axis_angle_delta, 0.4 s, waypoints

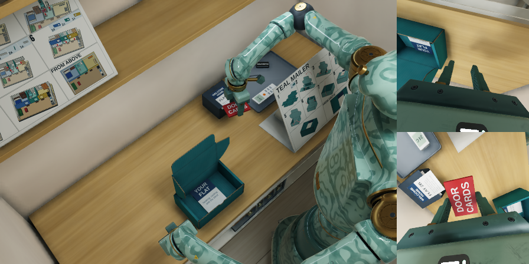R 418 -309 181, -1 -1 -100, -48 88 0, 57. L 594 176 124, 23 -43 -87, 75 65 -13, 40. Base. Camera 421 614 1365, 9 -56 -83, -99 -9 -5

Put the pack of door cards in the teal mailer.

right position: -7.9 9.9 0.2; rotation: 0.03 0.05 1.00 9.1; gripper: 5.5
left position: 0.0 0.0 0.0
base: 0.0 0.0 0.0
